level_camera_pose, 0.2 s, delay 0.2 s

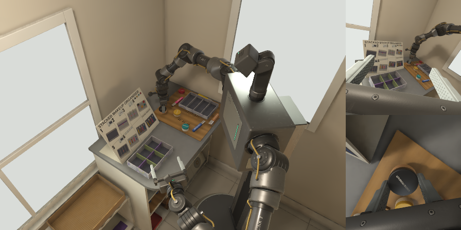R -70 1313 1396, 0 100 0, -19 0 98, 54. L -29 956 665, -29 7 95, 95 -8 30, 110. Base. Camera 1381, 0 70 71, 100 0 0
R482828599500600500481500598054 L493739416471507595595492530110 B500500500

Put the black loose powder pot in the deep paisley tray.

R480820580500600500481500598044
